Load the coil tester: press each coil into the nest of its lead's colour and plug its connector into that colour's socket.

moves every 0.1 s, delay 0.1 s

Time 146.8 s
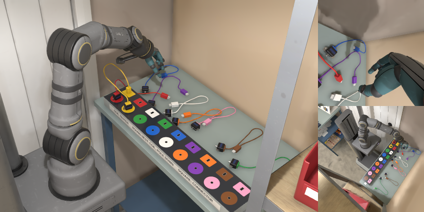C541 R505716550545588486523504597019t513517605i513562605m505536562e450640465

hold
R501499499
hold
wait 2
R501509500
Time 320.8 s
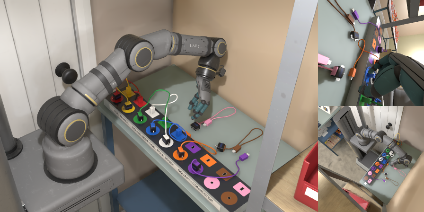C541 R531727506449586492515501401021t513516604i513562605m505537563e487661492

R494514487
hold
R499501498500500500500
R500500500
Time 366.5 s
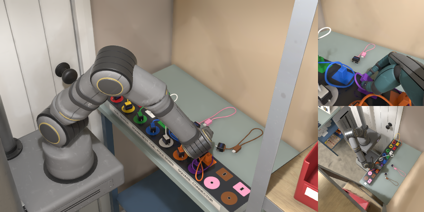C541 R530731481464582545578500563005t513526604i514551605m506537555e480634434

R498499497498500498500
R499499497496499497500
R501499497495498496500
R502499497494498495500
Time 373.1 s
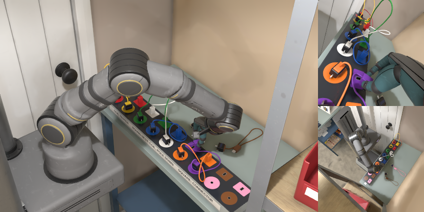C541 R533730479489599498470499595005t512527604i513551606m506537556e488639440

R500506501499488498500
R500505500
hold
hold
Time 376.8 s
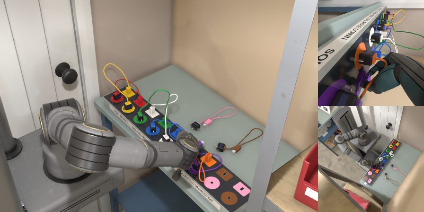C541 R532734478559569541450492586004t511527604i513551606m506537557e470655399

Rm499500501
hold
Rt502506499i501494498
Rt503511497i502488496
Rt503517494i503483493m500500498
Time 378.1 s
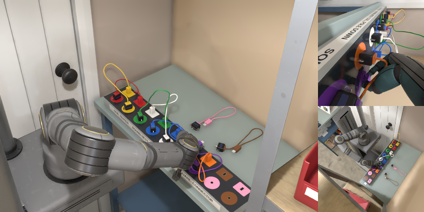C541 R532734479559569541450493586004t511527604i514550606m505537553e470657398

R501492501494495501500t502509498i501491497e503487509
R501492502490491502500e507480516
R502492502485488502500e511476523
R502494502482487503500e514474529
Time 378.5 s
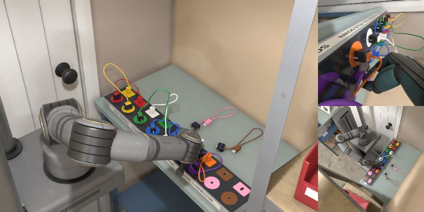C541 R532732479556573539444498583004t512527605i514550605m505538553e471653400

R502495502481486503500e515474533
R502495502481485503500
R502495502481485503500
R502494502481485503500
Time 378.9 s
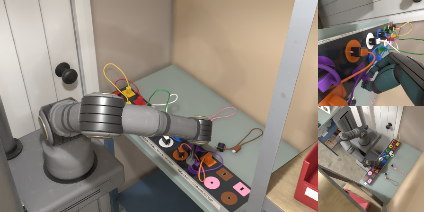C541 R533730479548582531431513571004t512527605i514550605m505538553e475644411

R501495502481486503500
R501495502481486503500
R501495502481486503500
R502495502481485503500
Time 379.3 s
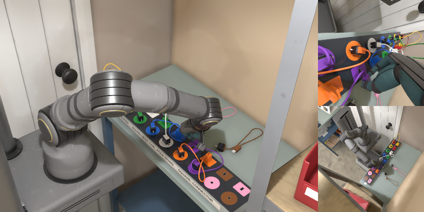C541 R533729479540589520420524555004t512527605i514550605m505538553e479639422

R502495502481485503500
R501495502481485503500
R501495502481486502500
R501496502481486502500
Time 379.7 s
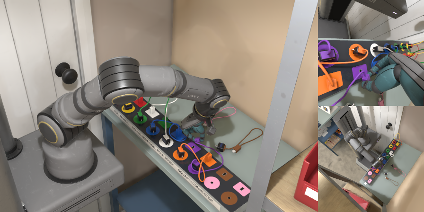C541 R533728479535593507411531534004t512527605i514550605m505538553e484638431

R501496503481485503500
R500496503480485503500e511503529
R500496502480485503500e510504529
R500496502481486503500
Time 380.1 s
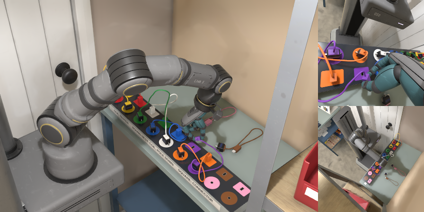C541 R533726479532594492406533511004t512527605i514550605m505538553e488638440

R500496502481486503500
R499497502481485503500
R498497502481485503500
R498497501481485503500
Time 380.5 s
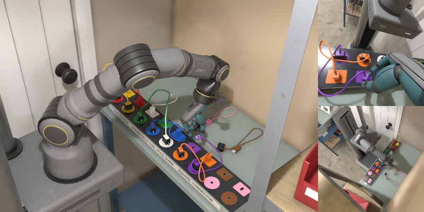C541 R533725480532592477405530488004t512527605i514550605m505538553e491640448

R498498501481485502500
R498498500481485502500
R497499500481485502500
R497499500481486503500
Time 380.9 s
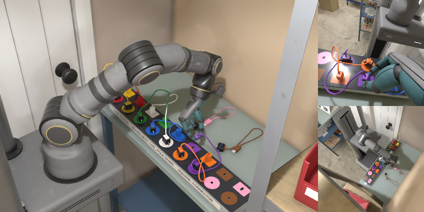C541 R532724479534586463408522466004t512527605i514550605m505538553e493643456

R496500500481486503500
R496501500481486503500
R496503499483487502500
R496505499487490502500
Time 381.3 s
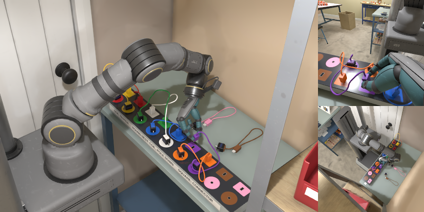C541 R531724479539578451415509448004t512527605i514550605m505538553e494646463

R497506499492494501500
hold
hold
hold
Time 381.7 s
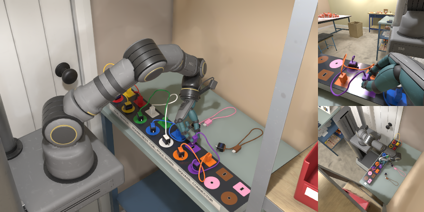C541 R530726479541574447419503442004t512527605i514550605m505538553e495649467

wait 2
R500504499499497498500
R499508499499495497500
R499511499499495497500i501492498
R499510499499497497500t502508498
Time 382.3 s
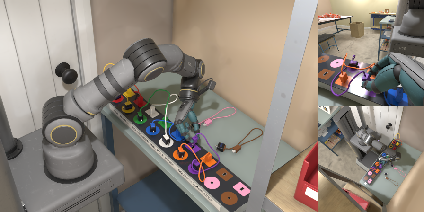C541 R530727478544573447420504440004t512527605i514550605m505538553e495649467

R500508499t501508498m500500501
R500505500
R499503499
R498502499
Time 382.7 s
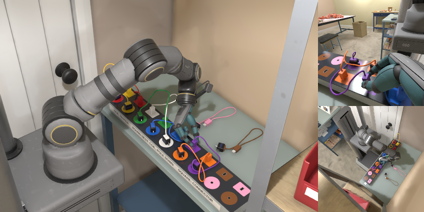C541 R530730478547571448422506438004t512527605i514550606m505538554e495650468

R498501498
R498501498t500509497i501491497
R500501499t499511496i501489496
R501500501501500501500t500512496i502488496m500500499
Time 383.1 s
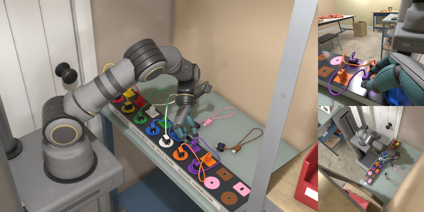C541 R529730478547571448422506437004t513527605i513550606m505538554e495649468

R502500502506499505500t499514496i502487495
R502499502511498510500t500515495i503485494
R501499501515497513500t499513496i502487495
R501499500517497514500t499514495i502485494
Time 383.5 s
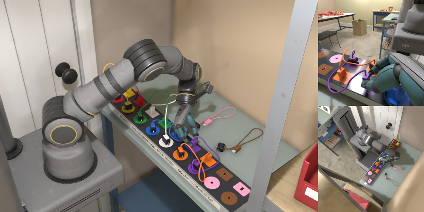C541 R529730478544576452422505437004t513527605i513550605m505538553e495649466

R501500500518497515500t500515495
R502500499517498514500
R502500499513499510500
R501500499507499506500
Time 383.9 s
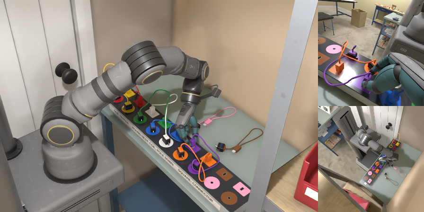C541 R529731479532590469424505436004t512527604i513550605m505538553e494646459

hold
Rt500511497i502489496
Rt500509497i502490497
Rt499507498i501492498
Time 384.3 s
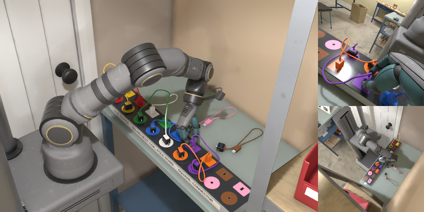C541 R529731479527593475424505435004t512527605i513550605m505538553e495646457

Rm500500501
Rt500508498
R502500500501501504500t500512496i502487495
R503500500502501508500
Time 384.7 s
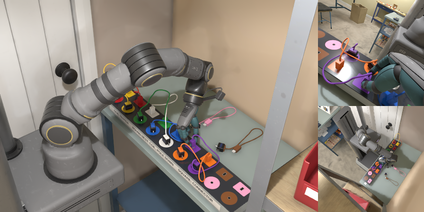C541 R529731479527593475424505435004t512527605i513550606m505537553e495645457

R503502500502501509500t500511497i502489496m500500499
R502504500t500512497i502488496
R501506501t500514496i502486495
R501508501t501516495i503484494
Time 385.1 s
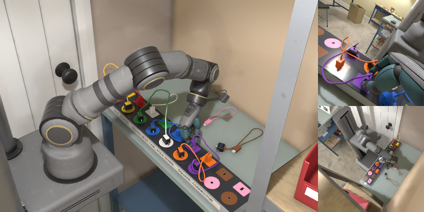C541 R530731479520595476423500436004t512527604i513550605m505538553e496648457

R501508501t501518493i503482492
R501510500t501520492i504480491
Rt501522492i504478490
hold
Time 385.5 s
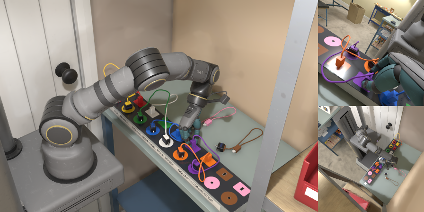C541 R530732479519595476423499436003t512528604i513550605m505537553e497649457

hold
R501504500t500513496i502486495
R501503500t500502499i500498499
R501501500t500499500i500501500e502502496
R501500499t500498500i500501500
R500499499t500498500i500501500
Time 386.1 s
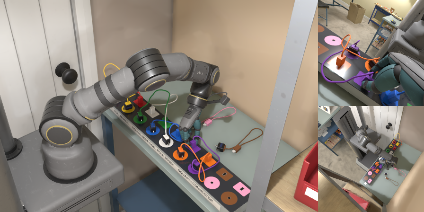C541 R530733479519595476423499436005t512527604i513551605m505537553e497649457

Rt500497500i500502500
Rt500493500i500508500m500499502
Rt501491500i500510500m500500504
Rt501493500i500508500m500498505
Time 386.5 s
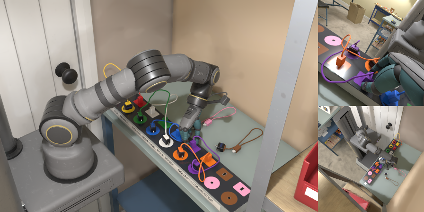C541 R530733479519595476423499436010t512523605i513554606m505537553e497649456

Rm500500505
Rm500500505
R500493501m500501505
R500482502500501500500
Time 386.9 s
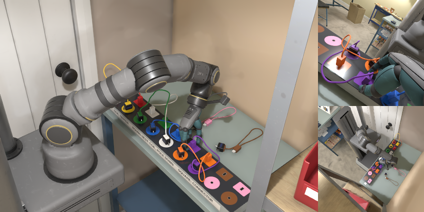C541 R530733479519595476423499436020t513517604i513562606m505536559e497649456

R500470504499504500500m500500502
R501463505499510500500
R503464505498516499500
R505470504498520499500
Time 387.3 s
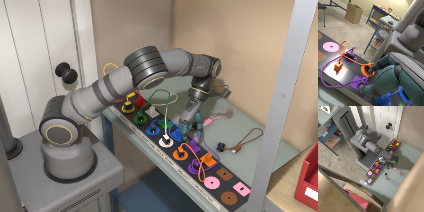C541 R530725480518595475420499440020t513516604i513562606m505537562e496647456

R507478502498523499500
R507483502499523499500
R508486501499524498500
R509487501500524498500
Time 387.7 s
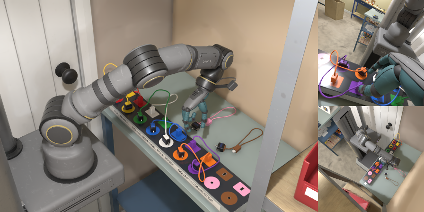C541 R531716481512594469408499461020t513516604i513562606m505537562e496647457

R510489500500524497500
R512490500501523496500
R512491500501523496500
R513493500502523496500
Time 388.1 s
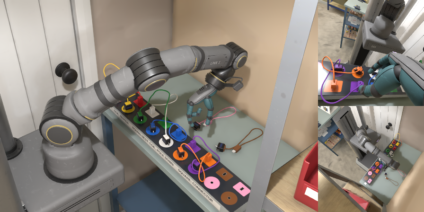C541 R534712481507594467401503487020t513516604i513562606m505537562e497649457

R513494500502524496500
R514495500502524496500
R514496500503523496500
R514497500503523497500
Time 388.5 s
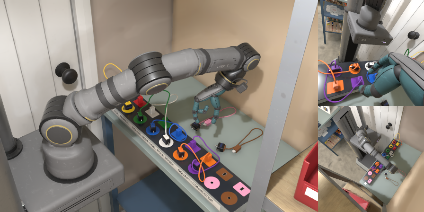C541 R538710481502595467401507515020t513516604i513562606m505537562e498651455

R515498500503523498500
R515499500503524498500
R515500499503524499500
R515501499504524500500
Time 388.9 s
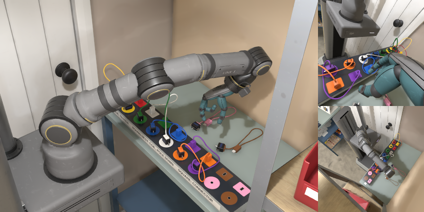C541 R543709481497596471409509541020t513516604i513562606m505537562e500653454

R515501499504523501500
R515503500504523502500
R515504500503523502500
R515505499503523503500
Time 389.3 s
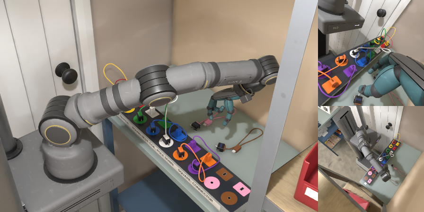C541 R548710481489597477423506564020t513516604i513562606m505537562e502657451

R514505499503524504500
R514507499503524504500
R513508499503524504500
R512509499503523504500
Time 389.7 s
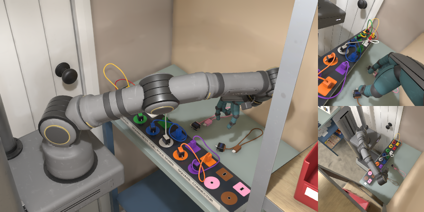C541 R552712481479597484443501582020t513516604i513562606m505537562e504661449

R511510499502523505500
R510511499502523506500
R510512500502523507500
R510513499501522508500
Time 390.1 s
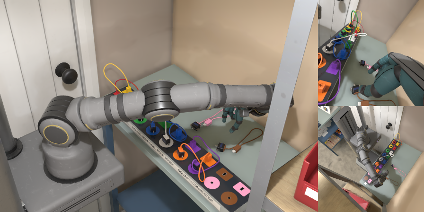C541 R556715481471595493467497594020t513516604i513562606m505537562e504664446

R510514499501521509500
R510515499500521510500
R510516500500522510500
R509517500499521511500
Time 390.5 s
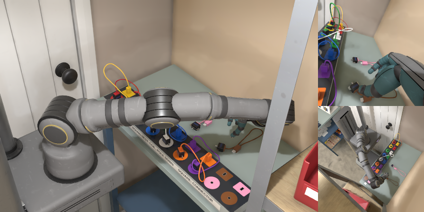C541 R559720481461592503492493600020t513516604i513562606m505537562e505668443

R509521500499521511500
R508525500498521510500
R506530500498518508500
R503531501498512506500
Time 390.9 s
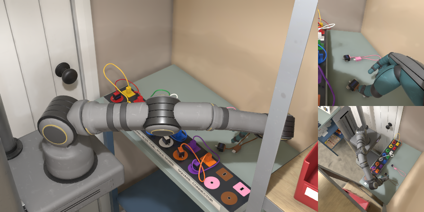C541 R561726482452587513518496598020t513516604i513562606m505537562e506672441

R501527501499507504500
hold
R500507500500501501500
hold
